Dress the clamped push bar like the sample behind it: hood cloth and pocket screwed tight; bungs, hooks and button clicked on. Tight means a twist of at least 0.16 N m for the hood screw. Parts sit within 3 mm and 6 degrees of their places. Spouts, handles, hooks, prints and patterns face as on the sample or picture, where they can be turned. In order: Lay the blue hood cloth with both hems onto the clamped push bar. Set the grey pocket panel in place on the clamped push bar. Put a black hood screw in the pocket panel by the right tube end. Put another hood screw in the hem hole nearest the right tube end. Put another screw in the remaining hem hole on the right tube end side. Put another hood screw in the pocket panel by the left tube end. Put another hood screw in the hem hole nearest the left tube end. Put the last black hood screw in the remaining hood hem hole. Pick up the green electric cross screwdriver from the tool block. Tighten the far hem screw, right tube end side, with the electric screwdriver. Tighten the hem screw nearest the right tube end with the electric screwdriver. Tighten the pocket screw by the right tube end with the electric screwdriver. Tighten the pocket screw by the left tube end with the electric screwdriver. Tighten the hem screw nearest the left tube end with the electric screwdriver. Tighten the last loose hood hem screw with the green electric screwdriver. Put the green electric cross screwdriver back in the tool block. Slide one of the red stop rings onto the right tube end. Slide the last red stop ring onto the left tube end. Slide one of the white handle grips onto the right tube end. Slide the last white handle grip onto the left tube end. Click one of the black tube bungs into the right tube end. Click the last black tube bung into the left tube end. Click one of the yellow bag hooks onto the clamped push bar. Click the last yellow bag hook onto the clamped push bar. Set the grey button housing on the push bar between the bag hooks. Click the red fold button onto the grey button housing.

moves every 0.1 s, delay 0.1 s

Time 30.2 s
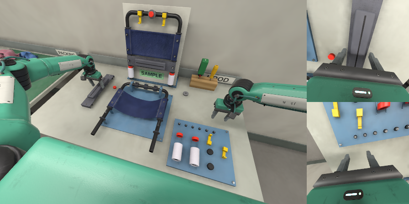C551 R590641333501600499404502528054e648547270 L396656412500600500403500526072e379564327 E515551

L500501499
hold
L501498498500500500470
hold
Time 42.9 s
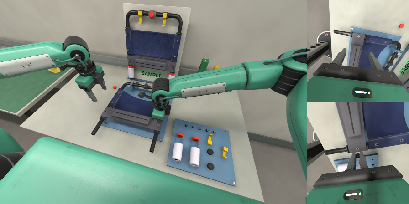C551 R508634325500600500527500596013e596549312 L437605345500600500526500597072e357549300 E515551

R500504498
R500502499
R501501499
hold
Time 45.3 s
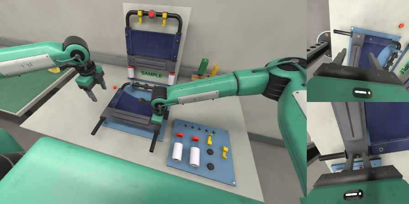C551 R508643324500600500527500596027e595554313 L437605345500600500526500597072e356549300 E515551

hold
hold
R501489499
R505479499
R519482502
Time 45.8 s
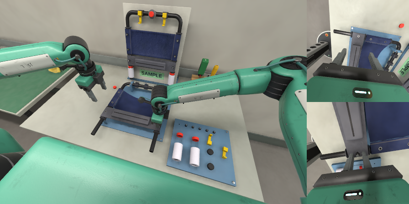C551 R508640324500600500526500596027e595553313 L437605345500600500526500597072e356549300 E515551

R535492505
R545504506e537498484
R547514507e536503483
R547518507e534508482
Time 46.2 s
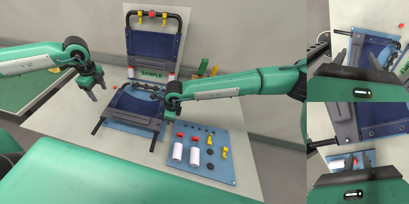C551 R523638327500600500527500596027e607550308 L437605345500600500526500597072e356549300 E515551

R547519507e533507481
R544517506
R538514505
R528513503
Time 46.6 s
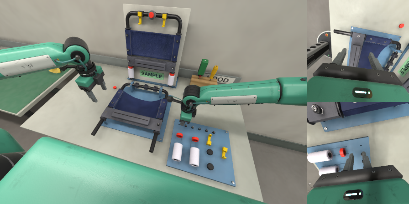C551 R543647331500600500527500596027e622554299 L437606345500600500526500597072e356549300 E515551

R517511502
R508508501
R503506500
R501504499
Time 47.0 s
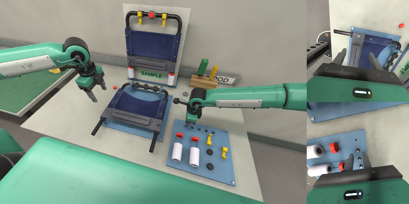C551 R550652332500600500526500596027e627557296 L437606345500600500526500597072e356549300 E515551

hold
R501500499
hold
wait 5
R500508499
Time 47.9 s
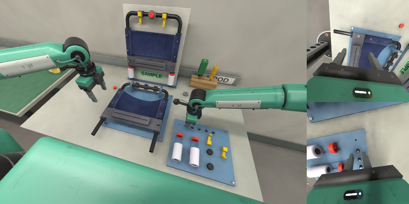C551 R550653332500600500527500596027e626557296 L437606345500600500526500597072e356549300 E515551

R500517499
R500520499
R501517499
R501509499
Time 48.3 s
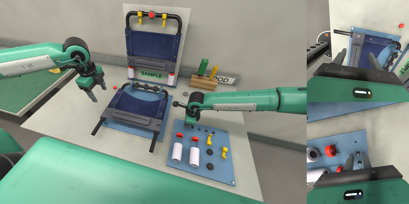C551 R549660332500600500526500596027e625562297 L437606345500600500526500597072e356549300 E515551

R500502498
R500500498500500500473
hold
hold
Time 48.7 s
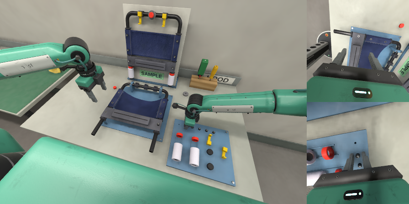C551 R550661332500600500526500596013e625563297 L437606345500600500526500597072e356549300 E515551

hold
hold
hold
R500489500
R496478500e500486501
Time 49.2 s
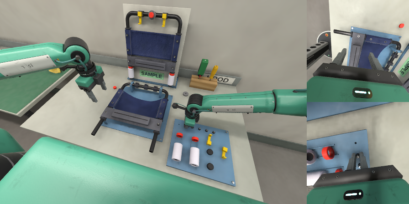C551 R550661332500600500526500596013e625563297 L437606345500600500526500597072e356549300 E515551

R483470503e491483508
R469467508e480485515 Le502499502
R462467511e474485518
R460468510e471487518
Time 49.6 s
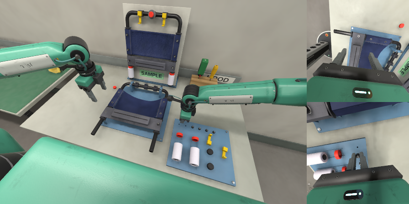C551 R538646335500600500527500596013e618554302 L437605345500600500526500597072e356548300 E515551

R460467510e469486517
R461470510e468489516
R463474509e470492514
R467482507e472495512
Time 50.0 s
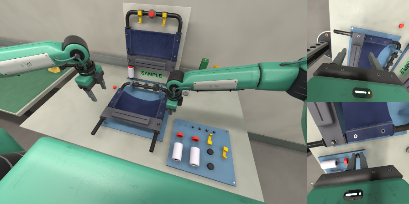C551 R522634340501600500527500596013e607549308 L437605345500600500526500597072e356548300 E515551

R477496505e478501509
R489508503
R496511501
R500508500
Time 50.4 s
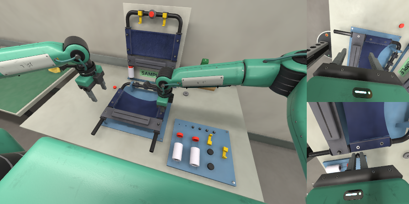C551 R513634342501600500527500596013e597550312 L437605345500600500526500597072e357548300 E515551

R501504499501500501500
R500502498
R500501498500500500500
hold
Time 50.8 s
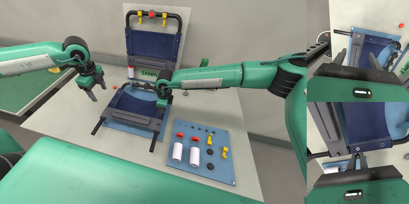C551 R513636342500600500527500596013e597551312 L437605345500600500526500597072e356548300 E515551

R501499499
hold
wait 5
R498506500
R496512502
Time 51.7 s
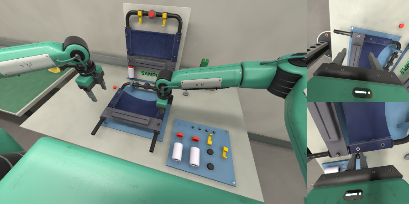C551 R513636342500600500527500596013e597552312 L437605345500600500526500597072e356548300 E515551

R497513501
R499510500
R502506499
R504502498
